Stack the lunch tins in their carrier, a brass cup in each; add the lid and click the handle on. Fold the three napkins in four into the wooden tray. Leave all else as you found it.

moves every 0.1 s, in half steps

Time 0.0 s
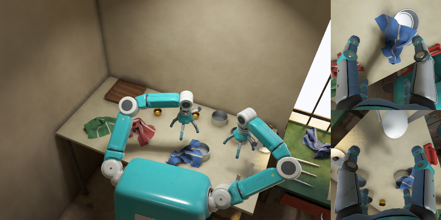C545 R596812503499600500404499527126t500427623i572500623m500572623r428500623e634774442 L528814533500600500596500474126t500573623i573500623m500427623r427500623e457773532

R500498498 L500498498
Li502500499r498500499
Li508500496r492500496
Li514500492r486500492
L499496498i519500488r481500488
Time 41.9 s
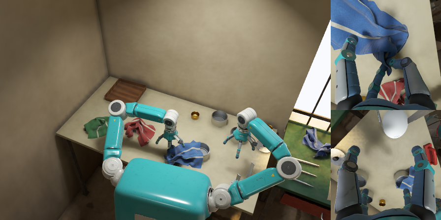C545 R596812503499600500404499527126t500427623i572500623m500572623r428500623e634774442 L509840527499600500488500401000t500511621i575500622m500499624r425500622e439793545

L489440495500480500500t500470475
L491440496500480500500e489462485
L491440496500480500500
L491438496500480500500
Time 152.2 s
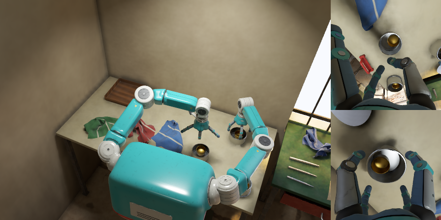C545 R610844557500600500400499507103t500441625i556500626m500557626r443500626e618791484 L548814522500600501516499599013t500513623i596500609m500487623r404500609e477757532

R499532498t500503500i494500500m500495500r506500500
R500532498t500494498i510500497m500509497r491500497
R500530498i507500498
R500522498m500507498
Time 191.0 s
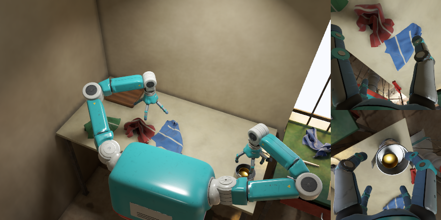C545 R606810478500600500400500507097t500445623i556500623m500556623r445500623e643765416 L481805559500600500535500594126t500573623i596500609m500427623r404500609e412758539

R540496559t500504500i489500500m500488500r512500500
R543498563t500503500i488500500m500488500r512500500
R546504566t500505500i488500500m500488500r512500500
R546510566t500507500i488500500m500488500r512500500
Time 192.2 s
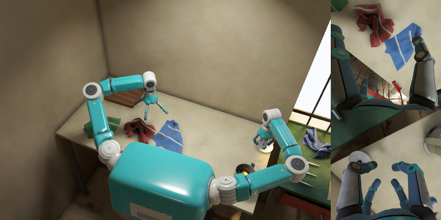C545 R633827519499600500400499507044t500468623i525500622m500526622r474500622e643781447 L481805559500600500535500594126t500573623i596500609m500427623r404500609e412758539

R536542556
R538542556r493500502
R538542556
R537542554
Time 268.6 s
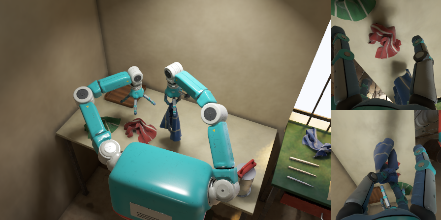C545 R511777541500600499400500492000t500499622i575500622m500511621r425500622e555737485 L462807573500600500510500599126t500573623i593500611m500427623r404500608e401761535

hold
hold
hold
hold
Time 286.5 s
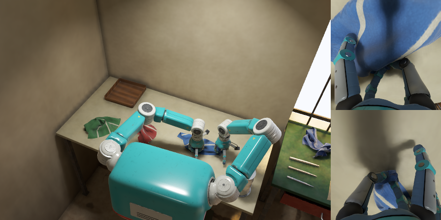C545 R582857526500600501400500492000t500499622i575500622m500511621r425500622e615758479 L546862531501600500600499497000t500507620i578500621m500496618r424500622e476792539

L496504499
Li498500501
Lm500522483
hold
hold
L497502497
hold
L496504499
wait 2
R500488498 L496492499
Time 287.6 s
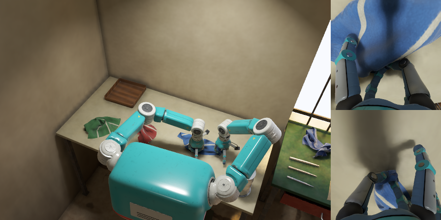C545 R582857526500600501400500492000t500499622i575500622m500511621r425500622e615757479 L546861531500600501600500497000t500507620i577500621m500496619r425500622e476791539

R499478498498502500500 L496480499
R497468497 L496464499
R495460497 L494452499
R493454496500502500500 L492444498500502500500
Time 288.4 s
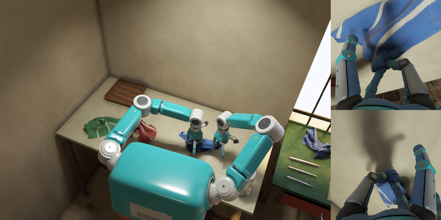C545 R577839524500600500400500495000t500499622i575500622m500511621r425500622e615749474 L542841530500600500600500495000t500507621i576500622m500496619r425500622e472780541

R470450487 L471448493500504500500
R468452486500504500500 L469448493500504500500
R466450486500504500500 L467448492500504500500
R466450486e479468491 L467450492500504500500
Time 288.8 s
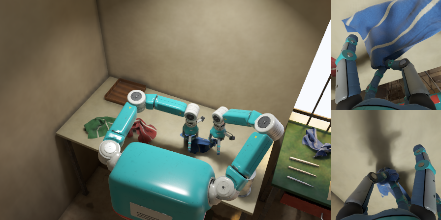C545 R570829522500600500400500498000t500499622i575500622m500511621r425500622e612743472 L535830529500600500600500491000t500507621i576500622m500496619r425500622e465774543

R466452486500502500500 L467450492
R466454486500504500500 L469450493500504502500
R468452486500504500500 L469450491
R466450486500504500500 L467450492500504500500
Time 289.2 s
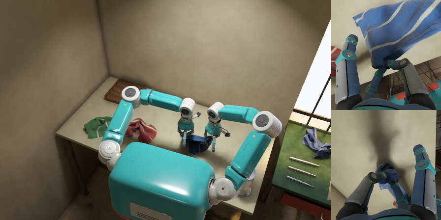C545 R563819519500600500400500500000t500499622i575500622m500511621r425500622e608736470 L528820528500600500599500489000t500507621i576500622m500496619r425500622e459768544

R464450486 L467450492500504500500
R466452486500502500500 L467450492500504500500
R468452486500504500500 L469450493500504500500
R466450486500504500500 L467450492
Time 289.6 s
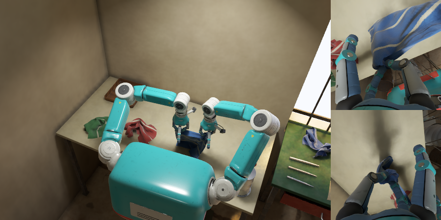C545 R556808517500600500400500503000t500499622i575500622m500511621r425500622e604731468 L521810526500600500599500486000t500507621i576500622m500496619r425500622e452762544

R466450486500504500500 L467450492500504500500
R466452486 L467450492500504500500
R468452486500504500500 L469450491500504502500
R472456487 L471456493
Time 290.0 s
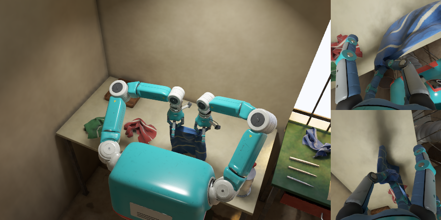C545 R549798514500600500400500505000t500499622i575500622m500511621r425500622e600727465 L514799525500600500599500483000t500507621i576500622m500496619r425500622e446757543

R474462490500502500500 L477462495500502500500
R481472492 L482470496500502500500
R487480493 L487478495500502500500
R493488494 L493488496
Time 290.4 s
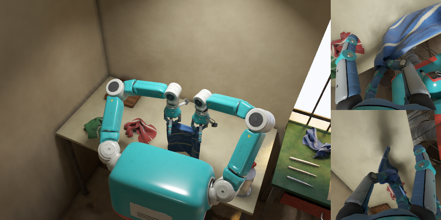C545 R545793512500600500400500506000t500499622i575500622m500511621r425500622e597724464 L511794524500600500598500482000t500507621i576500622m500496619r425500622e443755542

hold
hold
hold
hold
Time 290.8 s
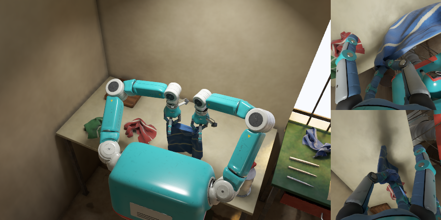C545 R545793512500600500400500506000t500499622i575500622m500511621r425500622e597724464 L511794524500600500598500482000t500507621i576500622m500496619r425500622e442754542

hold
hold
hold
hold
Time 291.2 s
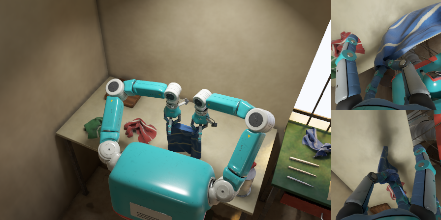C545 R545793512500600500400500506000t500499622i575500622m500511621r425500622e597724464 L511794524500600500598500482000t500507621i576500622m500496619r425500622e442754542

hold
hold
hold
hold
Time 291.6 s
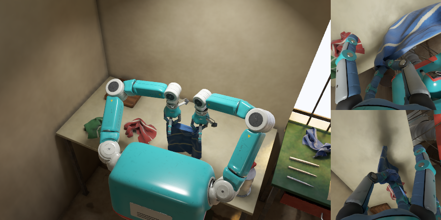C545 R545793512500600500400500506000t500499622i575500622m500511621r425500622e597724464 L511794524500600500598500482000t500507621i576500622m500496619r425500622e442754542

hold
hold
hold
R499506494 L497504493
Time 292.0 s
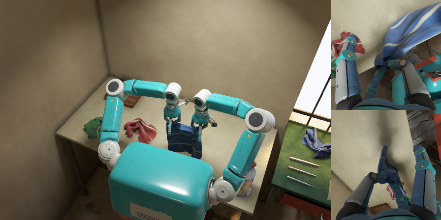C545 R545793512500600500400500506000t500499622i575500622m500511621r425500622e597724464 L511794524500600500598500482000t500507621i576500622m500496619r425500622e442754542

R498516489 L496514489
R495524485500502500500 L495522485
R494530482 L496528483
R495538485 L497534487
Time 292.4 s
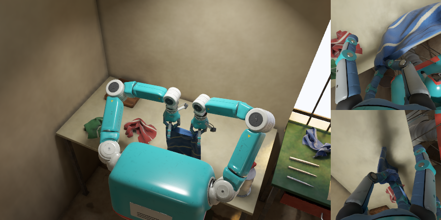C545 R544800509500600500400500507000t500499622i575500622m500511621r425500622e597725465 L510800521500600500598500482000t500507621i576500622m500496619r425500622e442756543

R499542494 L499538494
R504538511 L502536511502502500500
R506532526 L506532526e499516506
R509530533 L509530533500500500500e499516506
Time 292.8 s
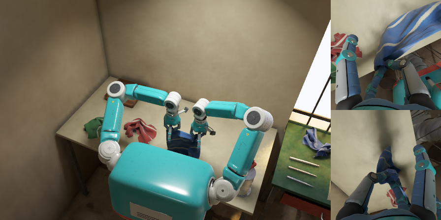C545 R545808513500600500400500507000t500499622i575500622m500511621r425500622e597728469 L511808525500600500598501481000t500507621i576500622m500496619r425500622e442760544

R510530535 L508530535
R510528535 L508528535
R511528533 L510528535
R511528533 L510528535
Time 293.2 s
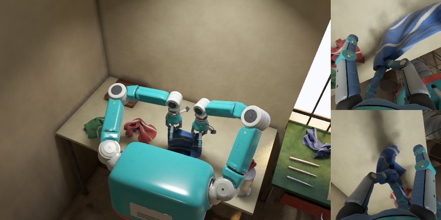C545 R547815521500600500400500507000t500499622i575500622m500511621r425500622e596732475 L513815533499600500598501482000t500507621i576500622m500496619r425500622e443765546

R511526533 L509528533
R510528535 L508528535
R510528535 L508528535
R511528533 L510528535
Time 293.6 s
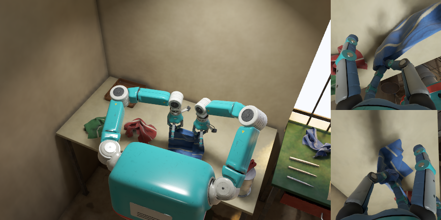C545 R549822529500600500400500507000t500499622i575500622m500511621r425500622e596738480 L515822541499600500598501482000t500507621i576500622m500496619r425500622e444770547

R511528533 L511526533
R511526533 L509528533
R508528535 L508528535
R510528535 L508528537
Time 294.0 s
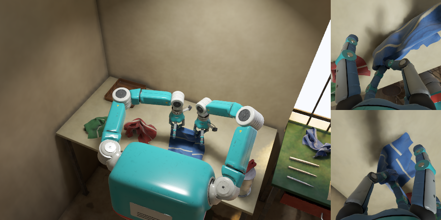C545 R552829537500600500400500507000t500499622i575500622m500511621r425500622e594744485 L518828549499600500598501481000t500507621i576500622m500496619r425500622e446774548

R510528535 L510530535
R510528535 L510528535
R510528535 L508528535
R511528533 L508528535
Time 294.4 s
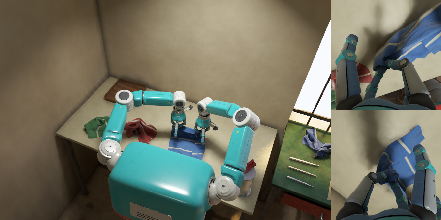C545 R554836545500600500400500507000t500499622i575500622m500511621r425500622e593751490 L520836557499600500598501481000t500507621i576500622m500496619r425500622e448778548

R511528533 L508528535
R510528535 L508528535
R510528535 L508528535
R511528533 L510528535
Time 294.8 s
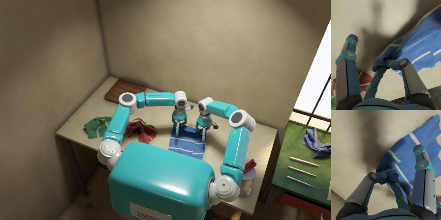C545 R557842553500600500400500507000t500499622i575500622m500511621r425500622e591759494 L522842565499600500598501481000t500507621i576500622m500496619r425500622e452783548

R511526533 L510526535
R511526533 L509526533
R511524533 L509526533
R510524535 L510524535
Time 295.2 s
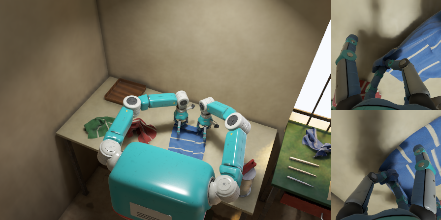C545 R559849561500600500400500507000t500499622i575500622m500511621r425500622e587768498 L525849573499600500598501481000t500507621i576500622m500496619r425500622e457787547

R510524535 L510522535
R511520533 L509520533
R510516527 L508518529
R508512520 L506512520
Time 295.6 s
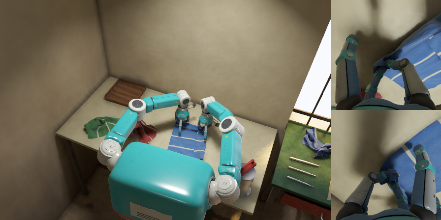C545 R561854568500600500400500507000t500499622i575500622m500511621r425500622e582778501 L527853580499600500598501481000t500507621i576500622m500496619r425500622e464791544

R505508514 L503508513
R501502506 L501502506
hold
hold
hold
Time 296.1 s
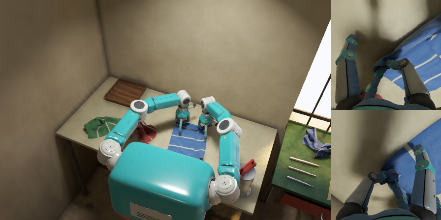C545 R562855569500600500400500507000t500499622i575500622m500511621r425500622e580781501 L527854581499600500598501481000t500507621i576500622m500496619r425500622e466792543

R501488494 L501488496
R502478490 L502478492
R503468486500502500500 L503466488500502500500
R502460482 L502460484
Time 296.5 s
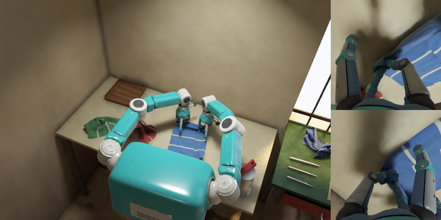C545 R562850567500600500400500508000t500499622i575500622m500511621r425500622e582777500 L528850579500600500598501481000t500507621i576500622m500496619r425500622e466790544

R501456478500502500500 L502456482500502498500
R501452478 L502454482
R503452478500502500500 L505452481500502500500
R504452476 L505452481500504500500
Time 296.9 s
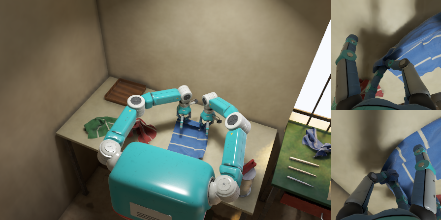C545 R563840563500600500400500509000t500499622i575500622m500511621r425500622e587767498 L529840575500600500598500479000t500507621i576500622m500496619r425500622e463784545

R504452476500504500500 L502452482
R501452478 L502452482500502500500
R503452480 L504452482498502500500
R505450481498502500500 L506452485498504500500
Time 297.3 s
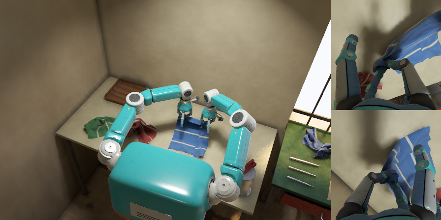C545 R563830558500600500401500511000t500499622i575500622m500511621r425500622e591759494 L530830572501600500597499477000t500507621i576500622m500496619r425500622e463779545

R504450482500504498500e504462482 L505450489500504500500
R502450484500504498500 L507450489500504500500
R504450484 L507450489500506500500
R506450485500502500500 L508450492500506500500
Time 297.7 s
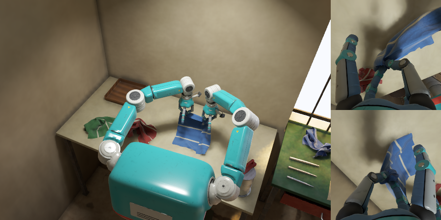C545 R564820555501600500401501513000t500499622i575500622m500511621r425500622e592751490 L531820570501600500596499473000t500507621i576500622m500496619r425500622e464774543

R506450485500504500500 L508450492500504500500
R506450485 L508450492500504500500
R505450487500502500500 L506450491502506500500
R505450487500504500500 L508450492502506500500
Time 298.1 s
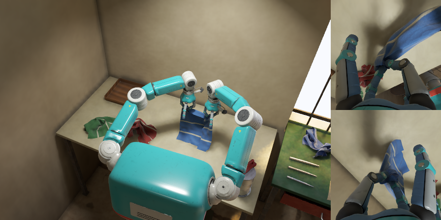C545 R565810552501600500401501515000t500499622i575500622m500511621r425500622e594746486 L533810569500600500595500470000t500507621i576500622m500496619r425500622e467768541

R504450484 L508450492500506500500
R506452485500502500500 L506452491500504500500
R504458484500502500500 L506458491500504500500
R502470482500504500500 L505470489500506500500
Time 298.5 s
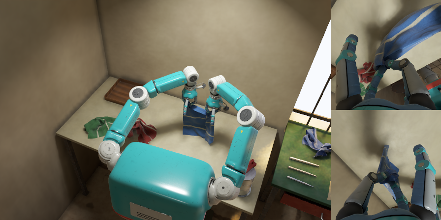C545 R566801549501600500401500517000t500499622i575500622m500511621r425500622e595741483 L535800567501600500594499466000t500507621i576500622m500496619r425500622e470763539

R500500484 L501500488
R495528485 L495528486
R490540481 L488542483
R487538474 L486538474
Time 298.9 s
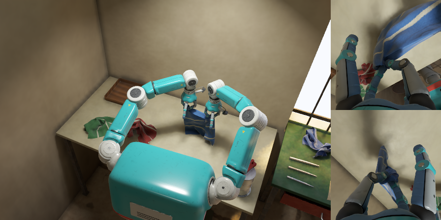C545 R565807546501600500402500518000t500499622i575500622m500511621r425500622e597741481 L534807564500600500594500465000t500507621i576500622m500496619r425500622e467765541

R485534468500498500500 L483534467
R482532465 L482532465
R481532467 L481530467
R483530467 L481530467
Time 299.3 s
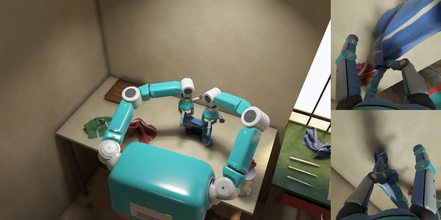C545 R561815539501600500402501517000t500499622i575500622m500511621r425500622e599740480 L530814557501600500594500465000t500507621i576500622m500496619r425500622e460769544

R483530465500498500500 L482528465
R483530465 L483530465
R483530465 L483530467
R483530467 L483530467
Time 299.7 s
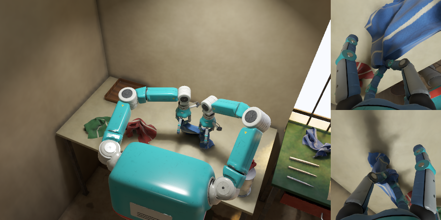C545 R557822532501600500401500516000t500499622i575500622m500511621r425500622e600740479 L526822549500600500594500465000t500507621i576500622m500496619r425500622e454772546

R483530467500498500500e494496501 L483528467
R482530465e491496502 L481530467
R482530465e493498503 L481530467
R481530467500498500500e493500504 L482530465
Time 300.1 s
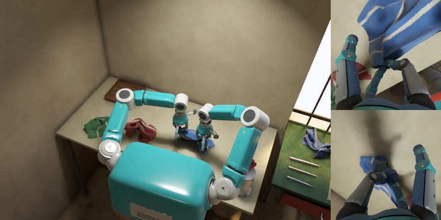C545 R553829524501600500401501515000t500499622i575500622m500511621r425500622e598739480 L522829542501600500594500465000t500507621i576500622m500496619r425500622e450775547

R483530467e490500506 L482532465
R483530465 L483530467
R483530465 L483530467
R483530467500498500500 L483530467
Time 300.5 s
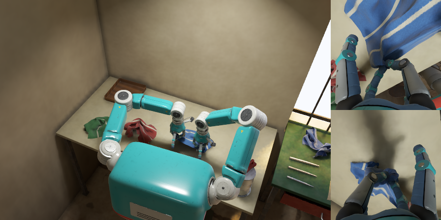C545 R550836517501600500401501515000t500499622i575500622m500511621r425500622e596739481 L518836535501600500594500465000t500507621i576500622m500496619r425500622e448778548

R483530467 L481530467
R482530465 L481530467
R483530467 L483528465
R483530467500498500500 L483530465
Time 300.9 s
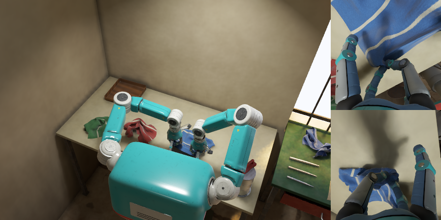C545 R546844511501600500401501514000t500499622i575500622m500511621r425500622e591739483 L515843528500600500594500465000t500507621i576500622m500496619r425500622e446782548

R483530465 L482530465
R482528465500498500500 L481528467e496510501
R482528465500494500500e459498509 L482528465
R482528465500492500500e433484505 L483528465
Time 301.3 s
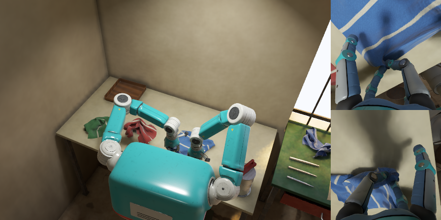C545 R542851503500600500401500510000t500499622i575500622m500511621r425500622e585740486 L511850521500600500594500465000t500507621i576500622m500496619r425500622e445785549

R483524469500492500500e418476499 L483524467
R484520474500494500500e421480496 L484520472
R490514479e441490497 L489514479
R493508484500498500500e460494497 L493510486
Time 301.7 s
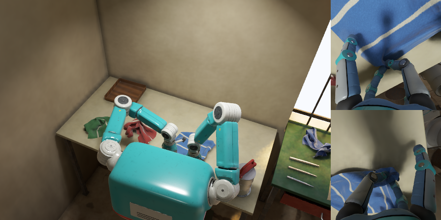C545 R539855498501600500400501507000t500499622i575500622m500511621r425500622e569736485 L508855516500600500594500465000t500507621i576500622m500496619r425500622e445788549

Re480498499 L496504493
R499500496
hold
hold
Rt500519485
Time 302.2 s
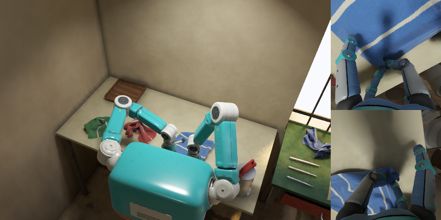C545 R539856497501600500400501506000t500499622i575500622m500511621r425500622e566736485 L507856515500600500594500465000t500507621i576500622m500496619r425500622e445789549

Rt500510491i506500497m500481488r495500497
Rt500490499i513500493m500500498r488500494e490498498
Rt500477501i515500491m500514502r485500491
R500498500t500475502i513500491m500518503r487500491
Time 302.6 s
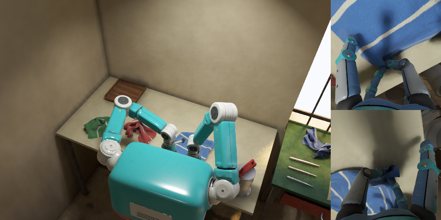C545 R539856497501600500400501506018t500485622i587500615m500516621r412500615e565735485 L507855515500600500594500465000t500507621i576500622m500496619r425500622e445789549

Rt500481501i510500493m500516503 L500498498
Rt500493500i507500494m500508501r495500496
Rt500499500r495500496
hold
